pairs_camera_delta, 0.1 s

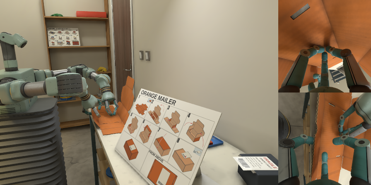R -264 130 1231, 27 68 68, 96 -23 -15, 48, tips 0 -33 133, 27 16 133, -27 16 133. L -181 142 1311, 27 94 -19, 94 -21 28, 7, tips 0 12 147, 8 -4 145, -11 -6 146. Base. Camera 451, -2 -97 -23

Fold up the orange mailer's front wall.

R: position x=+28 y=-13 z=-4 rotation rx=+3.8 ry=+3.2 rz=-3.0 grip=-4 thumb thumb_x=+0 thumb_y=+6 thumb_z=-3 index index_x=+0 index_y=+0 index_z=+0 middle middle_x=+0 middle_y=+0 middle_z=+0 | L: position x=-1 y=+13 z=+3 rotation rx=+0.0 ry=-0.1 rz=+0.8 grip=+27 thumb thumb_x=+0 thumb_y=+0 thumb_z=+0 index index_x=+36 index_y=-17 index_z=+8 middle middle_x=+0 middle_y=+0 middle_z=+0 | base forward=+0 left=+0 turn_left=+0.0
